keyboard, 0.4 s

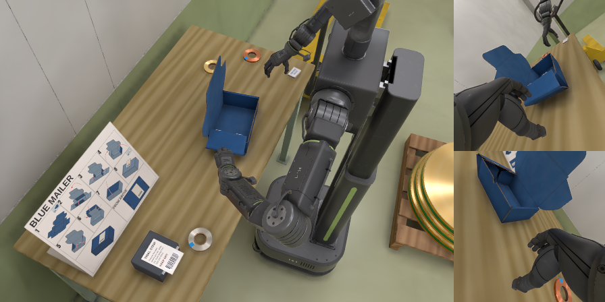R 224 1235 1218, 1 100 0, -98 1 -22, 64, tips 12 1 104, 18 78 105, 3 78 105, -10 78 102, -23 78 90. L 10 1206 744, -7 94 32, 10 33 -94, 60, tips 12 -3 105, 18 -75 105, 3 -76 105, -11 -76 102, -23 -77 91. Base. Camera 1328, 1 83 55, 100 -1 0

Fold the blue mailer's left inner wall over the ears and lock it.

R> a75 r14 s72 q24 L> a4 f11 w32 i9 e9 j4
